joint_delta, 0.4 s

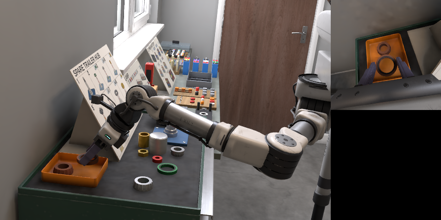R joints -71 87 77 91 106 67 -22, 871 241 62, 62 0 -79, 1 -100 0, 57. Torso joints 647. Base. Camera 582 1265 567, 8 -94 -33, -99 -11 7

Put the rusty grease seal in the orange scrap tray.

R496485514506515487497490 B500500500
